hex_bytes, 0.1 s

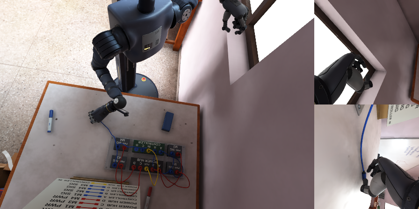R -234 1032 308, -63 70 33, -47 0 -88, 12, tips 18 28 106, 17 66 107, 6 44 74, -10 41 66, -21 39 60. L 412 507 545, 31 87 -39, -54 50 67, 12, tips 17 -28 106, 17 -66 108, 6 -43 74, -10 -40 66, -21 -39 60. Base. Camera 1044, 15 92 36, 99 -16 0

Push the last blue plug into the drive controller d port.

81B800819800800800E02800800800800800800800800800800800800800800800800800800800800800DF7800800800800800800800800800800800800800800800800800800
